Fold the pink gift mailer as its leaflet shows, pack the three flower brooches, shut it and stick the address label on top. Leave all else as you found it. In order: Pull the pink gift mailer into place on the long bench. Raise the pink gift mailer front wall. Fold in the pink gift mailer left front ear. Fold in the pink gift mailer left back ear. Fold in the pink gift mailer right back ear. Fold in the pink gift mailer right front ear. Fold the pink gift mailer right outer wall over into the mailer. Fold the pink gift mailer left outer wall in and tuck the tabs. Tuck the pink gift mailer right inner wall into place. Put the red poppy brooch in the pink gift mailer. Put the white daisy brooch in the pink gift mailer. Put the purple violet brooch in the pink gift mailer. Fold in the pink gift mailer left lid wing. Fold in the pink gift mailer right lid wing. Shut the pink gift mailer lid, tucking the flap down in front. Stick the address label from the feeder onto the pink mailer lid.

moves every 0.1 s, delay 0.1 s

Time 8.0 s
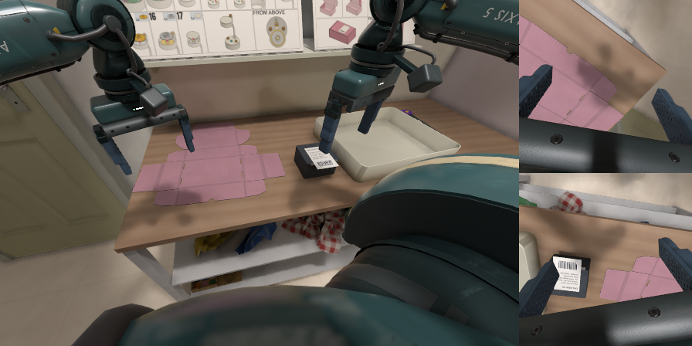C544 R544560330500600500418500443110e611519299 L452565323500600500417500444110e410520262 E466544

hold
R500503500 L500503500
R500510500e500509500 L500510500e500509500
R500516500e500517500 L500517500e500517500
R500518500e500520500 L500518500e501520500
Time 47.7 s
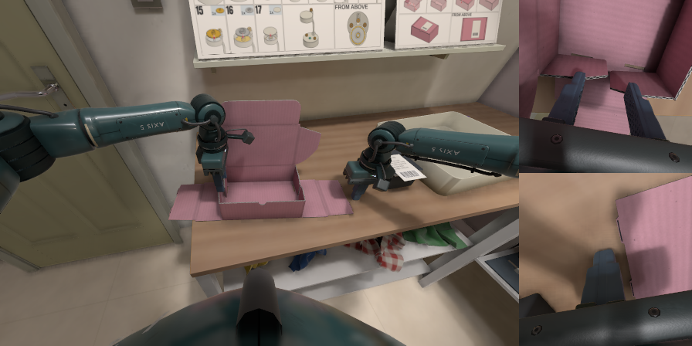C543 R575620344500600501400500498000e616543285 L474604346501600500501500400044e412543304 E500543

hold
hold
R495503504499499500500
R490502506499498500500
R487501506 L498511499
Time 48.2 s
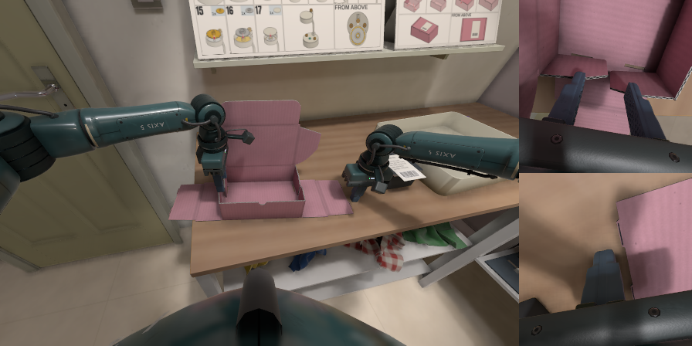C543 R574621345500600500400500497000e615544286 L474604346501600500501500400044e412543304 E500543

R488501503500500502500e495496506 L497511499
R491499501500500509500e503500497 L496511498
R493496501500500518500 L495511498
R494491501499500524500 L495511498
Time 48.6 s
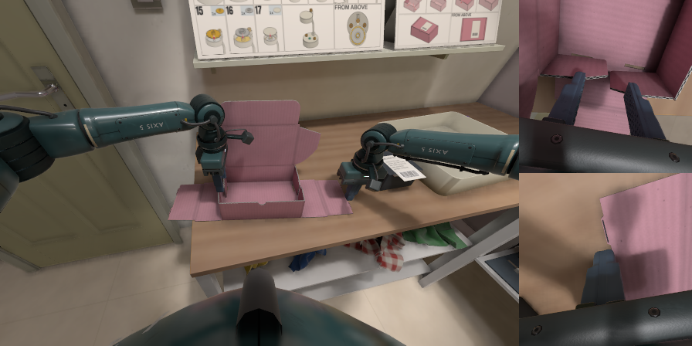C543 R571621346495600500400495496000e614544287 L473604346501600500501500400044e411543304 E500543

R492487501499500525500 L495511498
R485481500500500525500 L495511499
R477477500500500524522 L495511499
R468481500499499522500 L496511498
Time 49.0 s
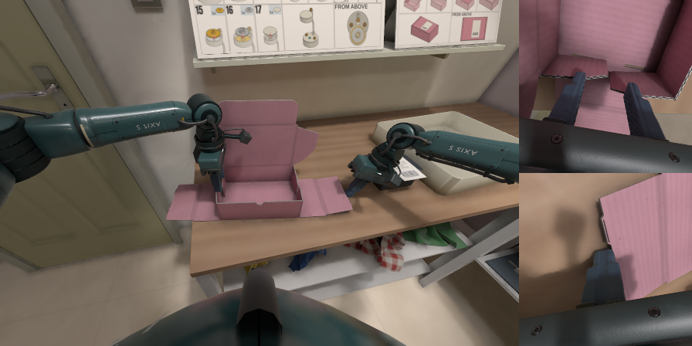C543 R568616346461592499408461497000e620547280 L472604346501600500501500400043e410543303 E500543

R464489500499500520540 L497512498
R465491500499500518540
R467490499500500515540
R464491499500500510540e494501508
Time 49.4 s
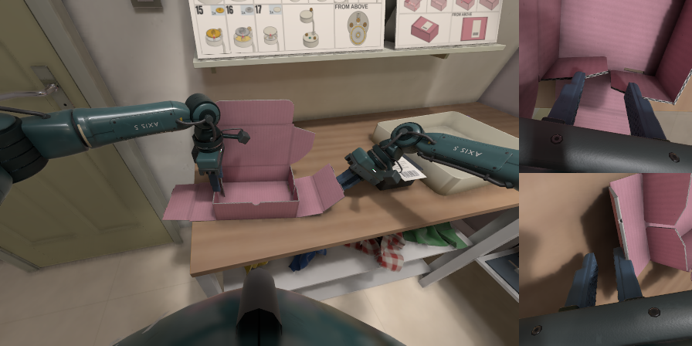C543 R555609345436577498423436497024e620551279 L471604346501600500501500400045e410543303 E500543

R461494499500500505537e491499512
R466496500
R474497499
R484499500
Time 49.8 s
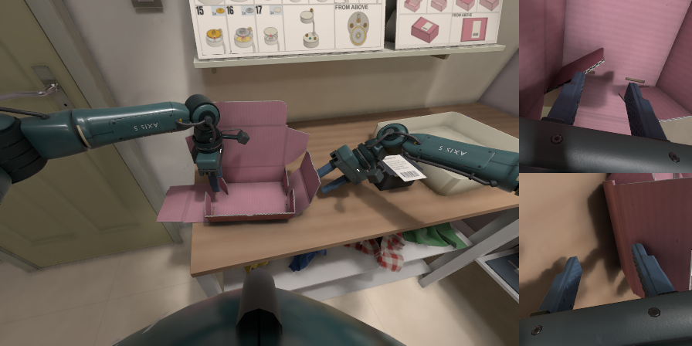C543 R541606345429571498429429497060e618552283 L471604346500600501502501400045e410543303 E500543

hold
R499502501
hold
R498501501 L501511497496501500494
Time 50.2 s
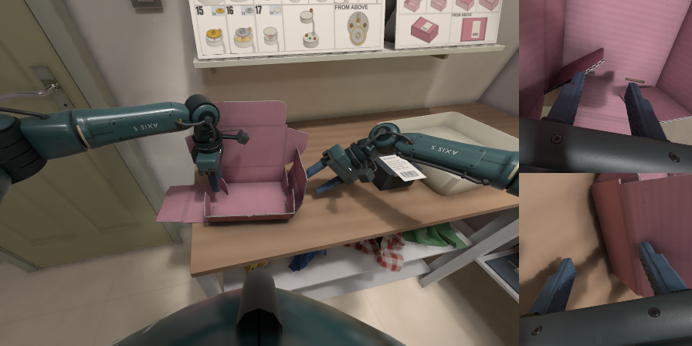C543 R537605344429571498430429497070e617552284 L471604346500600501502501400045e409543303 E500543

R488501500500500498500 L501512498
R476501499500499495497 L501514499496501500489
R469501497500499494500 L501515498
R468502497500500493497 L501516498
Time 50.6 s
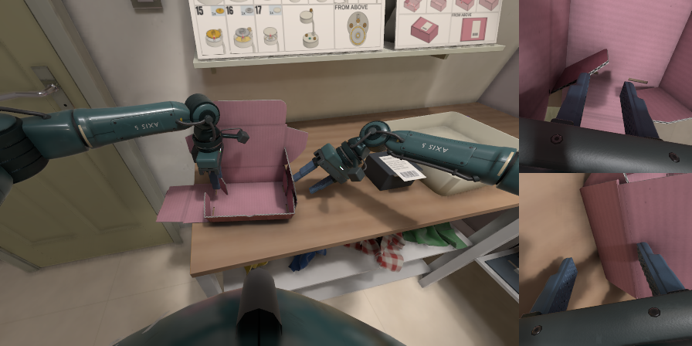C543 R530605344432573498427432496067e614551286 L471604347500600501502501400035e410543303 E500543

R468502498501501491500e482485518
R466501501504502489496 L501517497
R475505504508504483500
R485509507511506479495
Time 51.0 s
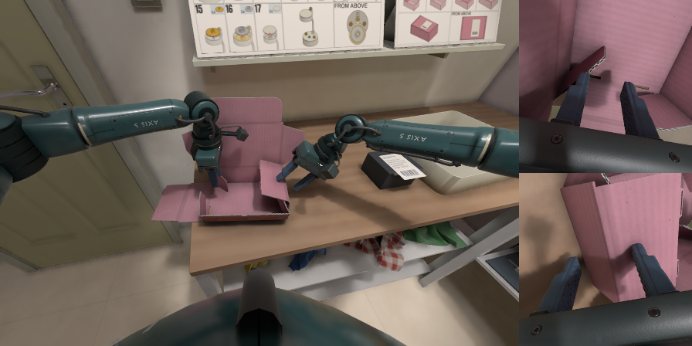C542 R519603344443582503418444495056e607545294 L469603349500600502503502400036e410543304 E500543

R490512510513507477500
R492517514515507476495
R493522517516506477500
R498528517517506477494
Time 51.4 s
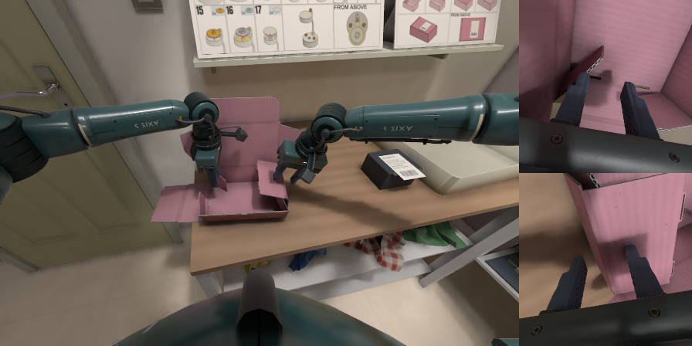C542 R518600347472593525404473493043e599531300 L469603350499600503504503400036e410543304 E500543

R500504504499500500500 L500504504499500500500
R500506501493499505506
hold
hold
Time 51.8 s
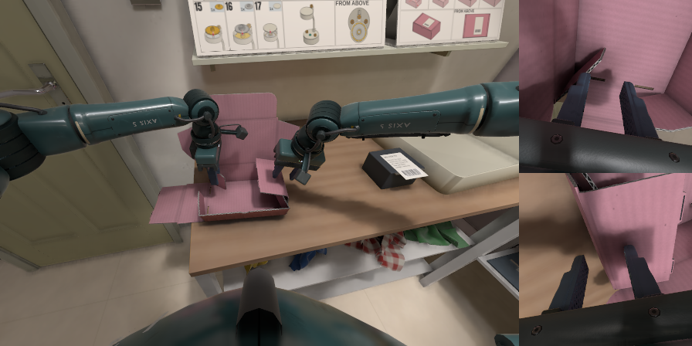C543 R517599347475592529403476492042e596527299 L469602349498600505504505400034e409541303 E500543

hold
hold
L500507498496497499503
L499509497494495498512
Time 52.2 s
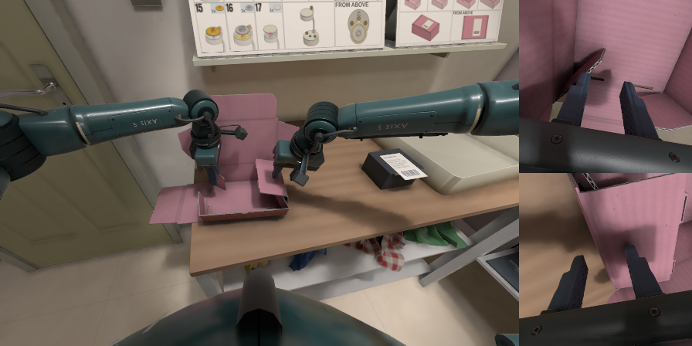C543 R518599347476593529403478492042e595527299 L469603349499600504505504400035e410542303 E500543

L498510495495496499500
L496512494497498500511
L496512492496499500500
L495512492495499500512
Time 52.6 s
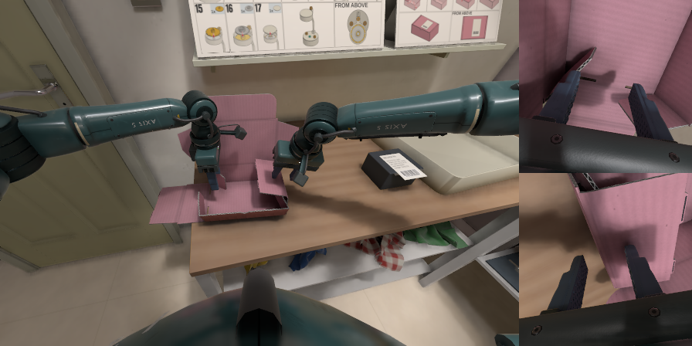C543 R517599347476592530403478492042e595527300 L469603347501600501509501400056e409542303 E500543

L494511490493499501500
L492509490491499501512
L492509489488499500500
L490508490487499500511
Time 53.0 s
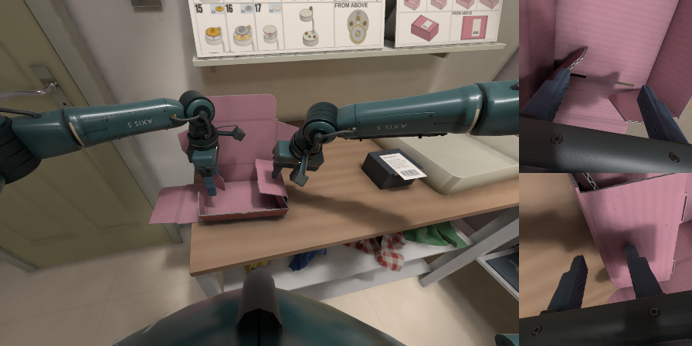C543 R517599347476592530403477492043e595527300 L469602344502600495508494400076e408542302 E500543

L490506491487498500500
L489505492487498501512
L489506492488498501500
L490506492489498501512
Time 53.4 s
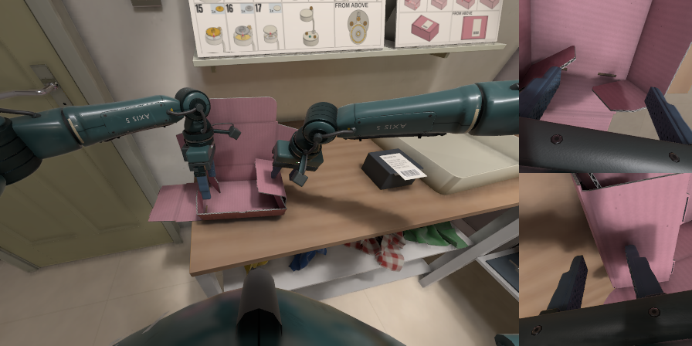C543 R517599347476592530403477492043e595527300 L466600340503598481507480402095e408543302 E500543

L490507492
L490508494495498501507
L492509494497498501500
L493510496498498501500
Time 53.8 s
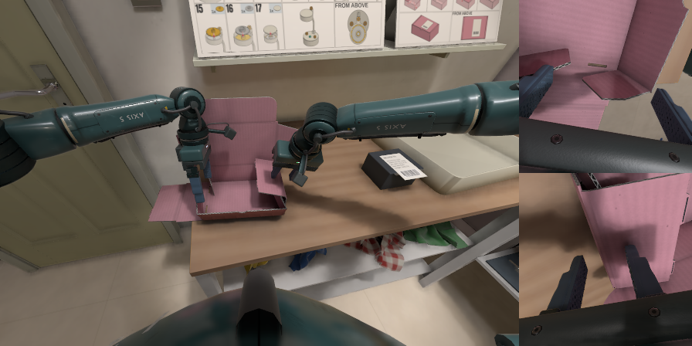C543 R517599347476592530403477492043e595527300 L464599337503597476507476403109e406543301 E500543

hold
L497509498
hold
hold
L495511502496501501489
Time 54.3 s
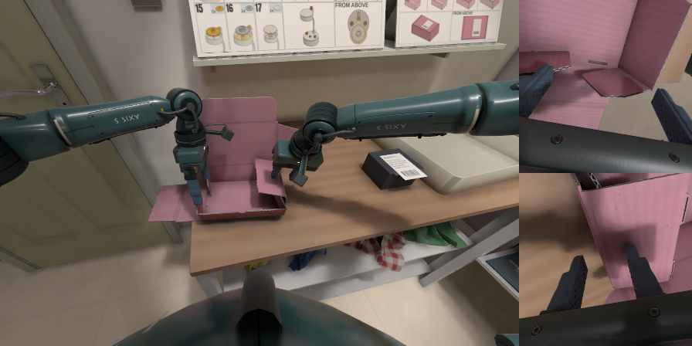C543 R517599347476592530403477492043e595527300 L463599336503597477508477403109e404543300 E500543

L493513505497502501485
L494515505501500501500
L496516501504499501495
L496517500505499502500
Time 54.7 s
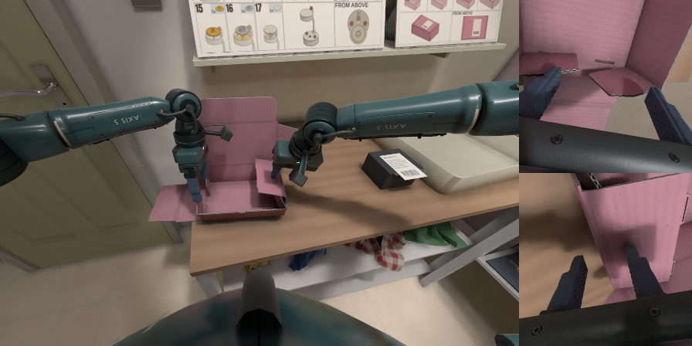C543 R517599347476592530403477492043e595527300 L462601338503598482506482402091e404543300 E500543

L496516500504499502496
L496515501502499501500
L498516500501499501493
L498517502
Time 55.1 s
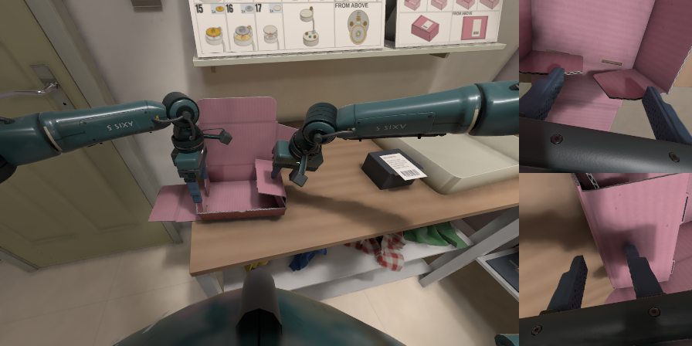C543 R517600347476592530403477492043e595527300 L461602339501600490507490401083e401543299 E500543

L499518501500500500493
L499518502501500500500
L499518501501500500494
L499519502503500501500
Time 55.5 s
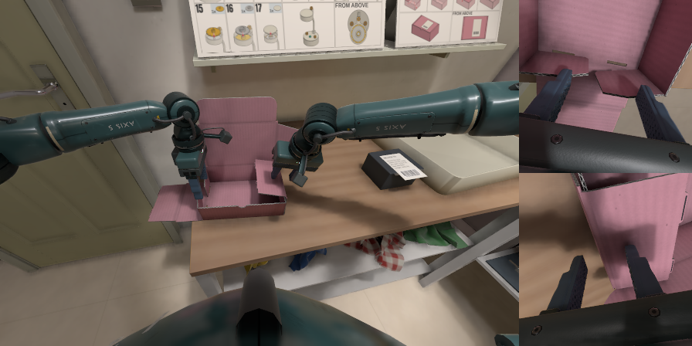C543 R517600347476592530403477492043e595527300 L461602341501600492507492401067e402543299 E500543

L499518500503500501496
L499518500503500500500
L499518500502500500500
L499518500501500500500
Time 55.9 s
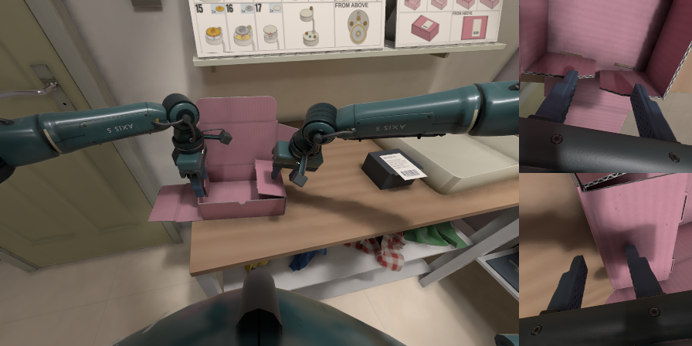C543 R517600347476592530403477492043e595527300 L461603342501600498507498400059e401543298 E500543

hold
hold
R496507501497499505504 L499518498499500500497
R491511501494498512515 L499518497
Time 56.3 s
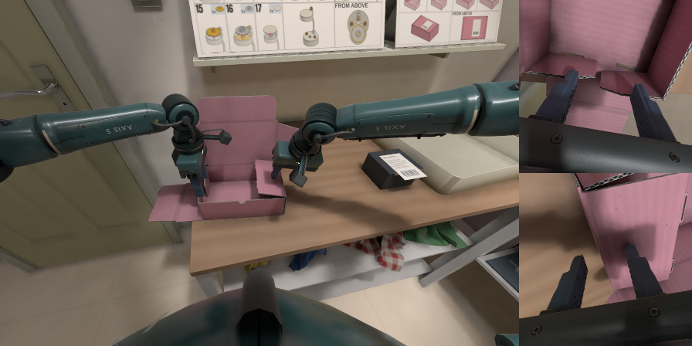C543 R517600347475592530403477492043e595527300 L461603342501600499507499400059e401543298 E500543

R488513501492497516500 L499518497
R487512502493498514503
R490511505495499504500
R493510508498499493493
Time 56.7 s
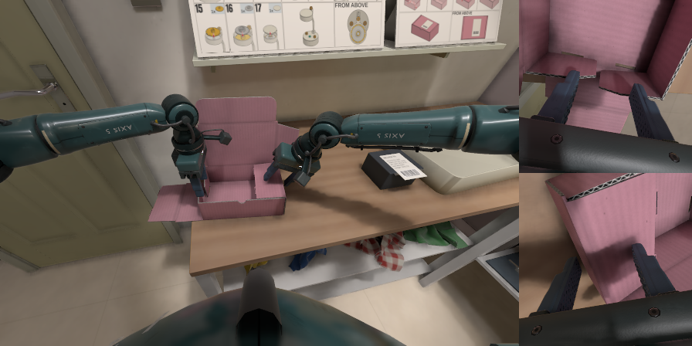C543 R512604347457588520410458493057e598535299 L460603342501600499507499400056e400543298 E500543

R495510510504501485500
R498509512510502481492
R499509513513503480500
R500508514516503482490
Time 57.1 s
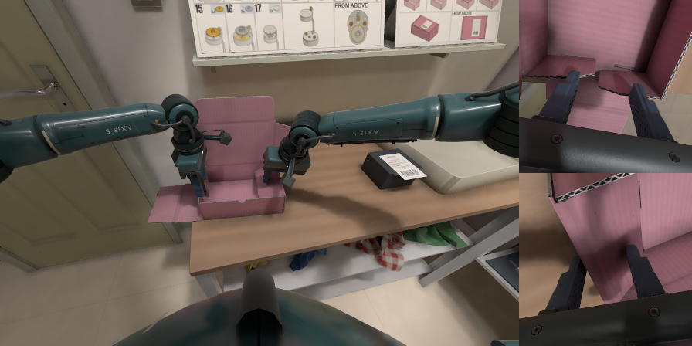C543 R511607351478594528402480491045e588532304 L461603342501600499507499400055e400543298 E500543

R502511515519503486490
R501514516519502492495
R501517514515501496500
R501518511510500499468
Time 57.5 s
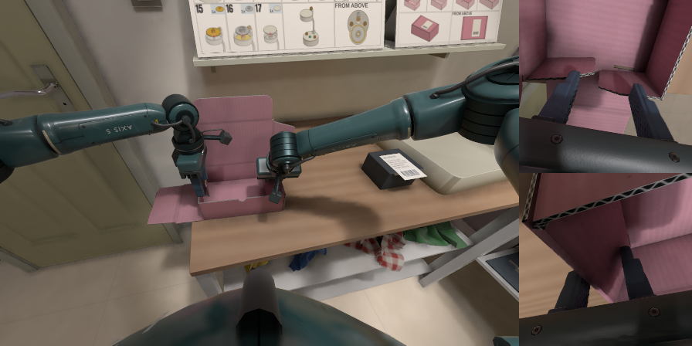C543 R512611356496586552400500492032e578528307 L461603342501600498508498400055e401543298 E500543

R503512507505500500500
R501507502
R500504501
R500502501
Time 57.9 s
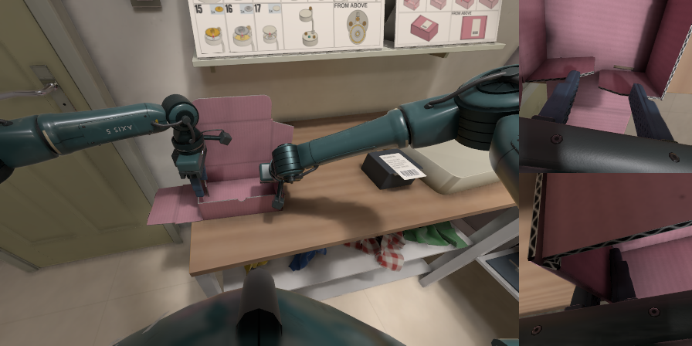C543 R514613358495582557400500491011e578531307 L460603342501600498507498400055e400543298 E500543

R502500501
R503499501
R503499502
R503499503
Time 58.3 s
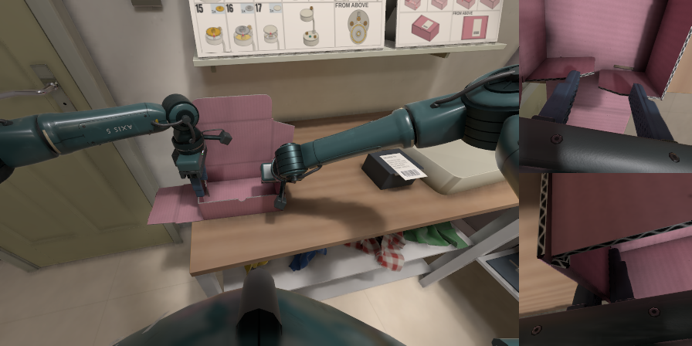C543 R514613358493582557401499489009e580530307 L461603342501600498507498400055e401543298 E500543

hold
R503500503
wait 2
R503505503500501495507
R503509503501500491500
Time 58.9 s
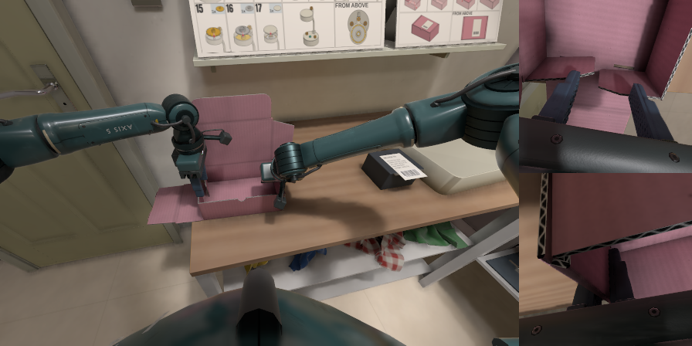C543 R514612358494582557401500489009e580530307 L461603342501600498507498400055e401543298 E500543

R502512503501500490500
R501514502500500492507
R501519502500501494507
R501522502499501495507
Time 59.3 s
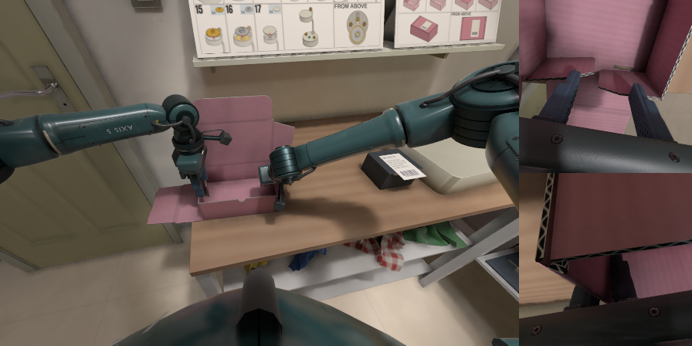C542 R514614358499581559401508487013e576530308 L461603342501600498507498400055e401543299 E500543

R501523501499501496507
R501524501500502496510
R501523502501502497509
hold
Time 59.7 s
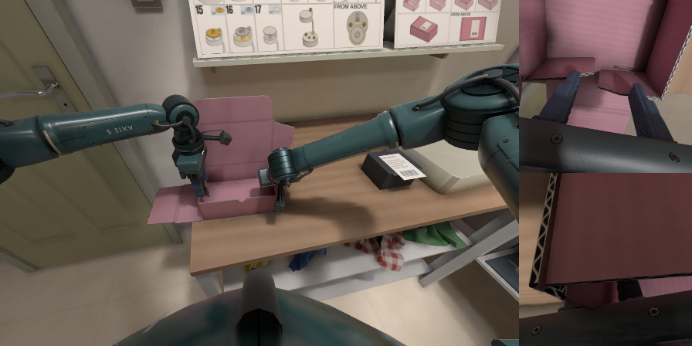C542 R515616359501582557402511486024e574531309 L461603342501600498507498400055e401543299 E500543

hold
hold
hold
L497505499500501501504
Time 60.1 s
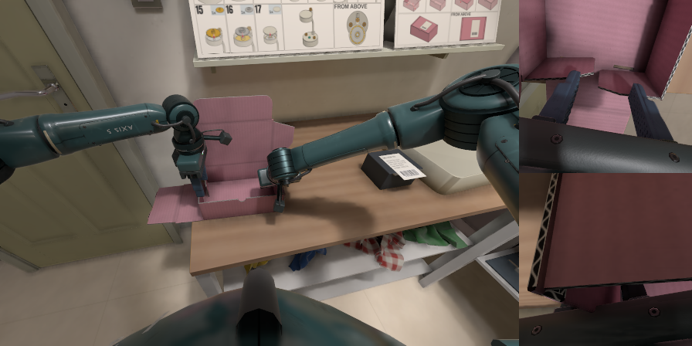C542 R515616358502583556402511486025e574531309 L461603342501600498508498400054e401543299 E500543

L494493499500503501495
L488485498501513500500
R500518503503502499497 L481481500501526500495
R499514503503502502500 L473488500500538500495
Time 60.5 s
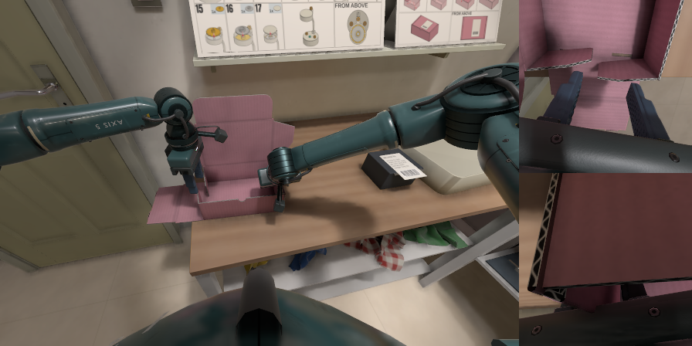C542 R515616358502583556402511486025e574531309 L457598341500600499493499400049e399542297 E500543

R498509503502502505497 L470495499500545500495e481495484
R498504503502502506500 L474503495500548500495e482498484
R499501503503501506495 L481509491499548500495e485502486
R500501503503501504500 L487515488499547501500e487506488
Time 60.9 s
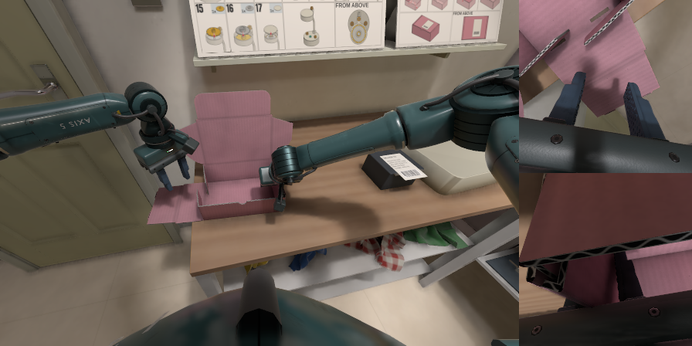C543 R514616357495583555401503487017e577531307 L446597338499600499433499426040e391540290 E500543

R500502502502501501495 L489517487500545501495e489507488
L481522488500538500500e486507484
R501503500502500500496 L473524491500529500495
R508504496501499500500 L481515495500516500500
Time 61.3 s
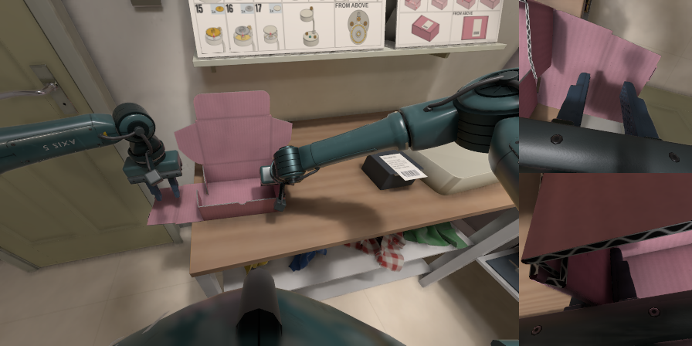C543 R514616358494583556401501488011e579531307 L438605333498600500402498478030e385543284 E500543

R516504492501498500497 L494506498500505500495
R520504490501498500500
R518504491501498499515 L500500500499500500495
R511504495
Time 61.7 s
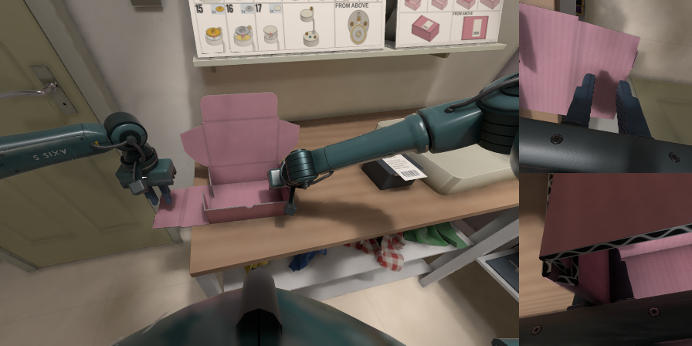C543 R520616354492583556401500485009e585531305 L435608332499600500401499488020e382544280 E500543

L500501501500500500495
hold
L501501500500500501496
hold
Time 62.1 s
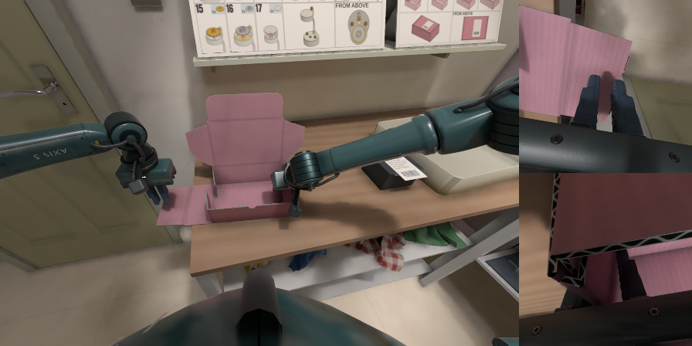C543 R521616353492582556401501485024e587530304 L435608332499600500401499488011e382544280 E500543

R502504499 L497502500500500500497
R503508499501501497500 L481511500
R505512498502502493500e487502505 L466521499500500500497
R505515497502502492500 L469526499
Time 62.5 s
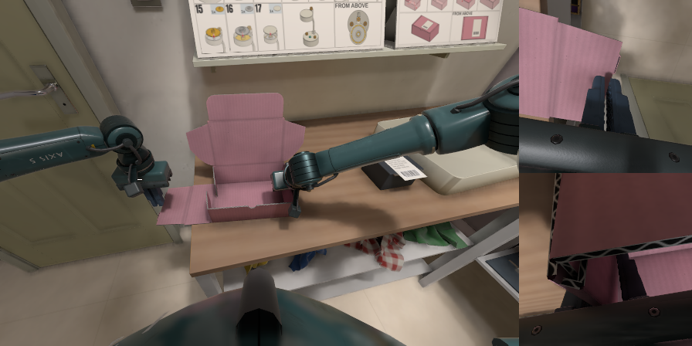C543 R522616354495582557401504486024e586530304 L430611332498600500401498488001e381545279 E500543

R504517496502502492500 L482525500
R504518496 L494523501
L499520501
R504518496501502497500 L501511501
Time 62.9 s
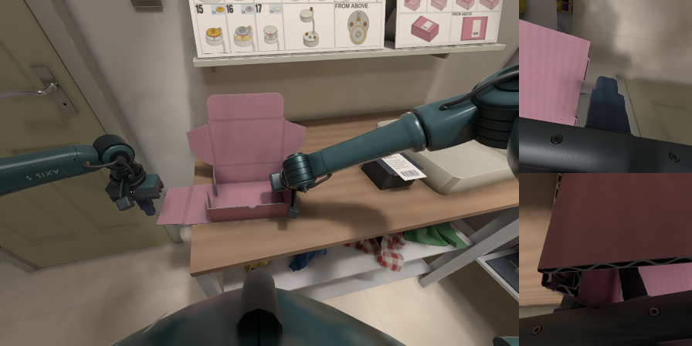C543 R522616354500582557402510486026e582529306 L423621331498600500401498488000e379548275 E500543

L500504501
hold
hold
L503500506
L506500510500501500500
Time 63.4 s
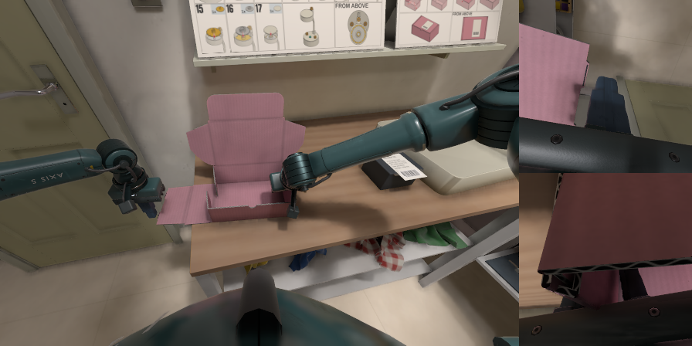C543 R522616354501582557402510486025e582529306 L423623331498600500401498488000e379549275 E500543

L508500511500502500500
L509500509
L509500506500501500500
L509500503500501498500
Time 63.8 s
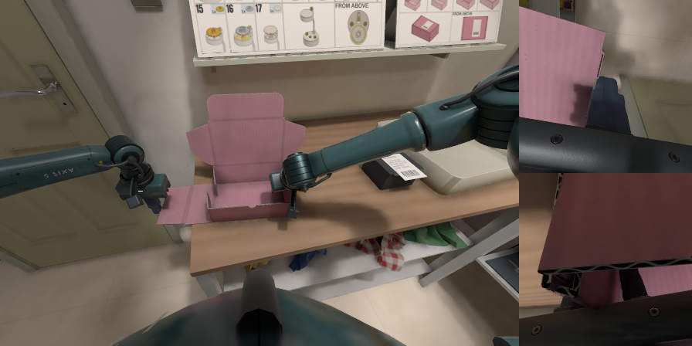C543 R523616354501582557402510486025e582529306 L426622335498600500401498490000e381550279 E500543

L508497502501500490500
L508493501502500481500
L509490501502501476500
L511488501502501475500
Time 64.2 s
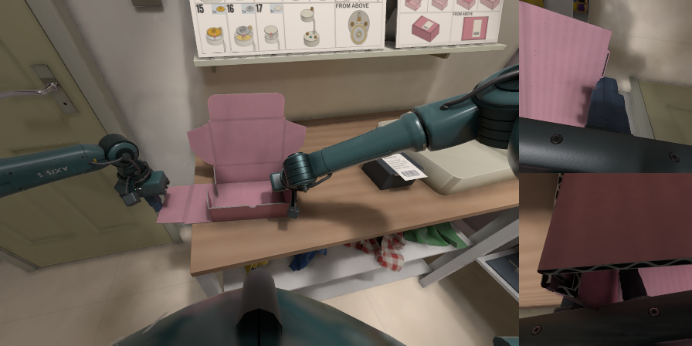C543 R523616354501582557402511486025e582529306 L427621336511599502401511490000e379550276 E500543

L518482502502500475500
L526477502502500476522
L534483503502500478500e498501496
L536492504502500480540
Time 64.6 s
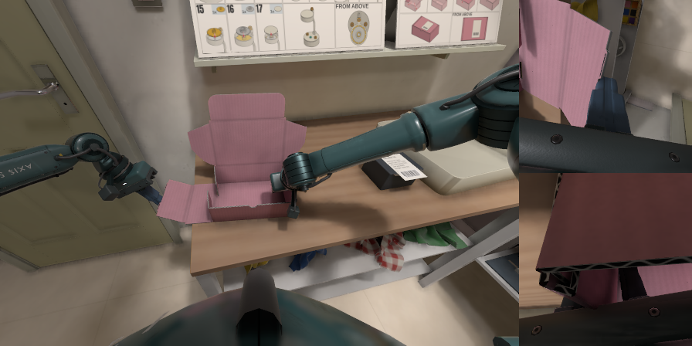C543 R523616354501583556402511486025e582529306 L433613337545589505411545491000e375551269 E500543

L534492504502500482540
L537490504502500484540
L534492504501500491540
L533494504500500496533
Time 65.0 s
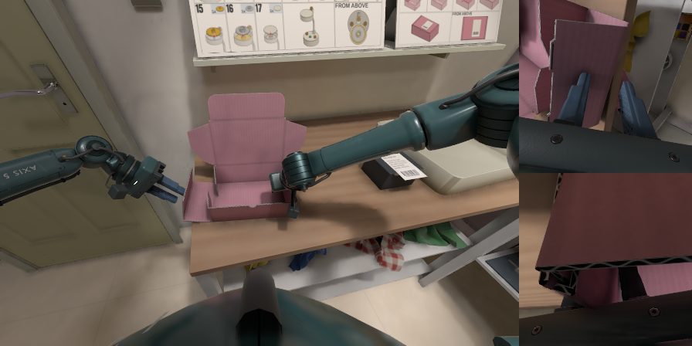C543 R523616353502583556402511486025e582529306 L447608338567574507426567493037e376553269 E500543

L531495504
L526497504
L515499503
hold
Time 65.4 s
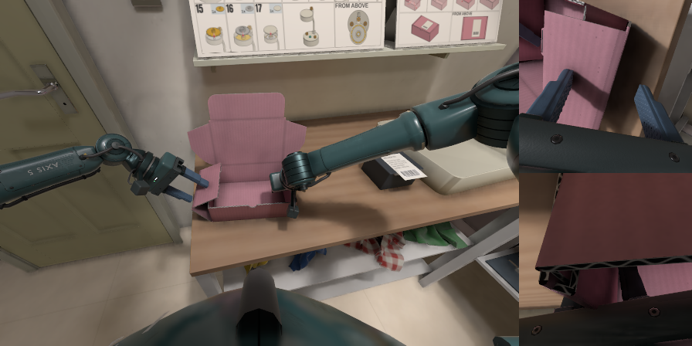C543 R523616353502583556402511487025e582529306 L460605339569572507428570493070e379555275 E500543

L500502501
hold
L502502501
L511502503499501504497
